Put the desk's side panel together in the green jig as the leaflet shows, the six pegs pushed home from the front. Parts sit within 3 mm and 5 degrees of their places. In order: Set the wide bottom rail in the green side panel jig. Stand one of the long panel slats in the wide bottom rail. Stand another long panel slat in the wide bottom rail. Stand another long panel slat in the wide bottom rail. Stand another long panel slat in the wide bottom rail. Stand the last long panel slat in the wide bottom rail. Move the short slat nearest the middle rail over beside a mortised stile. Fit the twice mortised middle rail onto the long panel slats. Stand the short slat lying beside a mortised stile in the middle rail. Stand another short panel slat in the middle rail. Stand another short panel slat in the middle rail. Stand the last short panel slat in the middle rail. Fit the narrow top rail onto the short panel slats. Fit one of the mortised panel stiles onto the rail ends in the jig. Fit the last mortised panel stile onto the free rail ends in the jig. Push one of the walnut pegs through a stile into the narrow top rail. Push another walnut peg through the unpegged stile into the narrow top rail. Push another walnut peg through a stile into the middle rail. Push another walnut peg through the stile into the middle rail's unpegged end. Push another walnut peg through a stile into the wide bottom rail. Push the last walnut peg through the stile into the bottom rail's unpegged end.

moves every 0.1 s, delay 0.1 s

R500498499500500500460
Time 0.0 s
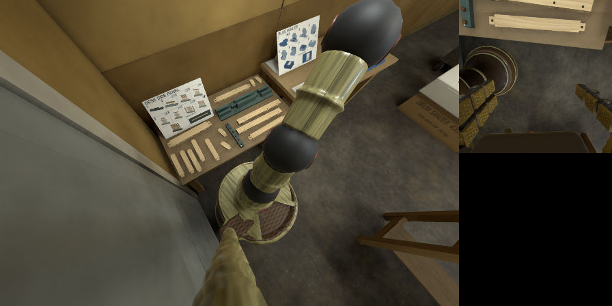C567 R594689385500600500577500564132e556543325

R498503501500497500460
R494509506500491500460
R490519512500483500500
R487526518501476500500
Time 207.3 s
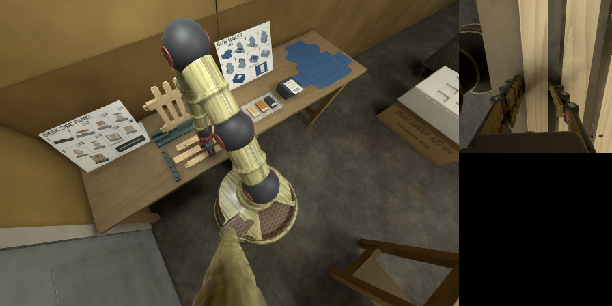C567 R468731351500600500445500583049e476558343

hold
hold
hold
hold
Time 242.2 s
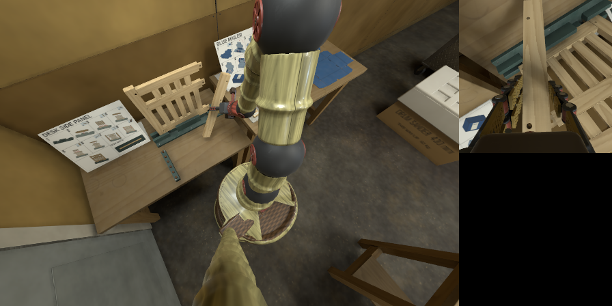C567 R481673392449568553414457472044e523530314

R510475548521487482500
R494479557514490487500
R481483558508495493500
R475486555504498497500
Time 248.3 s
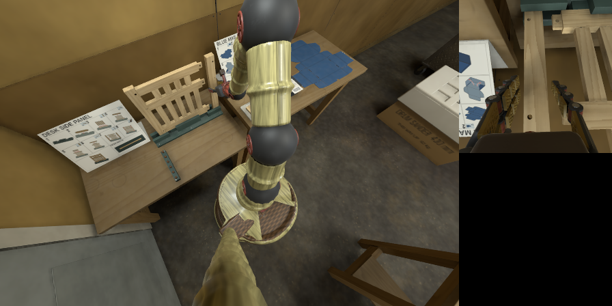C567 R477673433456558568416501446057e517542334

R503493494499501500480
R510483483499502501500
R515470477498506503500
R514461481495517507500
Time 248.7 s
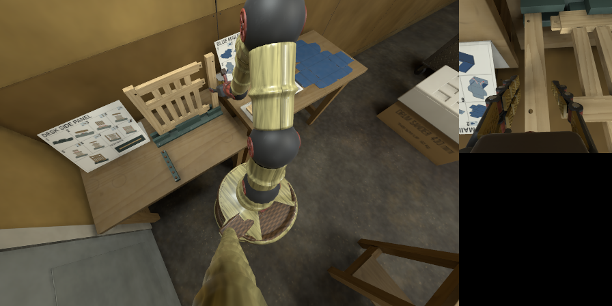C567 R480669428457559569415499448057e519540330

R509458490492525511500
R505462496491528513500
R504466498491527514500
R504464499488526515500
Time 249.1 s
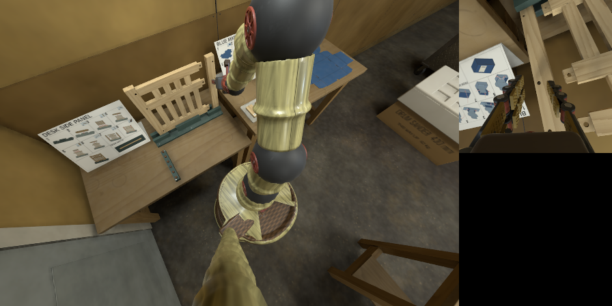C567 R484654425472561575404481480038e519531313

R505461498485525517500
R504461497484525520500
R503464496485526522500
R503469498486527522500e509530466
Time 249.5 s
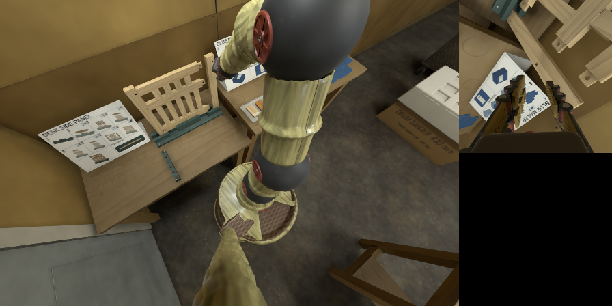C567 R485639424481569569412456520037e521526300

R503473499486528521500
R506476495484534523500
R508464496483540526500
R506477495483538525500
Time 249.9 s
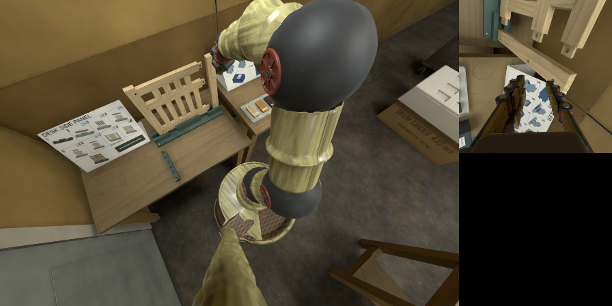C567 R486630424483576563441441555037e523530291

R501488499486532521500
R499494500487530519500
R500493498488531518500
R500493496488531518500
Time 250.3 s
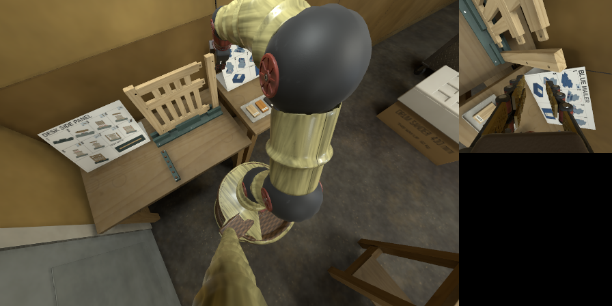C567 R486625423486584553493446584037e523531291

R500493496488531517500
R499494498488532516500
R498494501488533514500
R497494502488533513500
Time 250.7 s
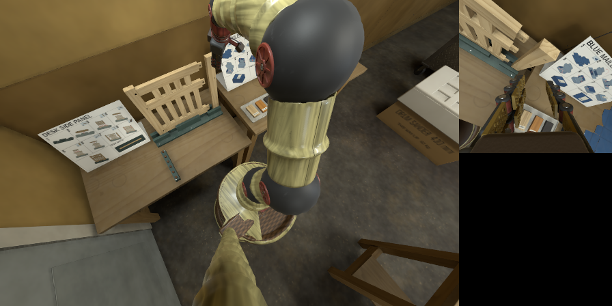C567 R486623422488589545537462585037e522531295

R496494503489533513500
R496493504489534512500
R495493505489535511500
R494494508490535510500
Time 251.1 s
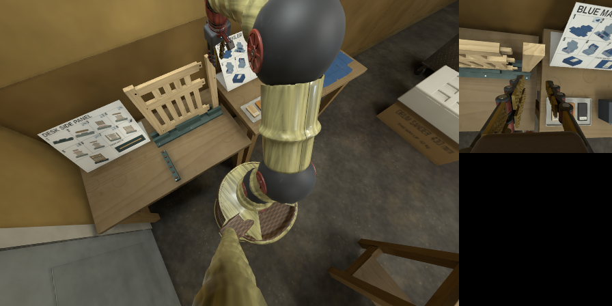C567 R484621424491594533582488556037e520531302

R493494509490535509500
R493494510490535508500
R492493512490536507500
R492493513491536506500
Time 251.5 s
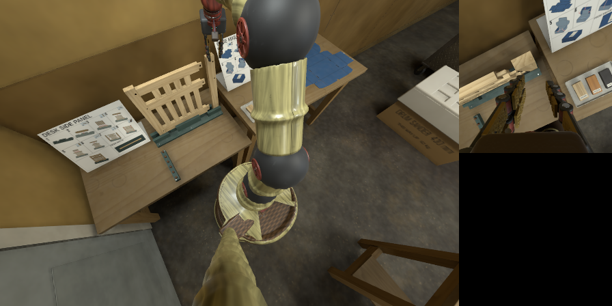C567 R481619427493597524599503516037e517533312

R491493513491536505500
R491493512491536504500
R491493512492536503500
R491494512493535502500
